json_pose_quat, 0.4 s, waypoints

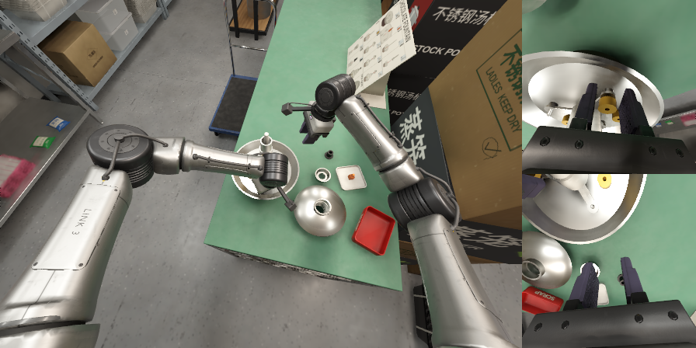R 621 -124 189, -4 19 -98, 98 20 0, 33. L 478 0 91, 16 9 -98, -50 87 0, 33. Base. Camera 221 4 715, 43 3 -90, 6 -100 0
{"right": {"position": [0.621, -0.124, 0.189], "rotation": [0.074, -0.628, -0.772, -0.062], "gripper": 0.033}, "left": {"position": [0.478, 0.000, 0.091], "rotation": [0.091, -0.255, 0.962, 0.022], "gripper": 0.033}, "base": [0.000, 0.000, 0.000]}

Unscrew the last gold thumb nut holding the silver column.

{"left": {"position": [0.479, 0.012, 0.092], "rotation": [0.093, 0.212, 0.973, -0.021]}}
